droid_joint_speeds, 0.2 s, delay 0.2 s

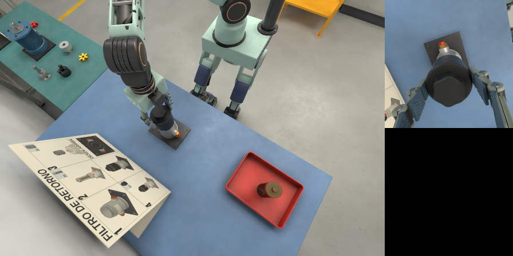R joints 51 46 77 93 -45 78 -50, 529 -16 165, 1 0 -100, -99 13 0, 74. Torso joints 288. Camera 673 250 721, -26 -24 -93, -52 85 -8

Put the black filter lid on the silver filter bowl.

[-0.19, -0.30, -0.45, 0.03, 0.36, -0.23, 1.99, 0.53, 0.008]
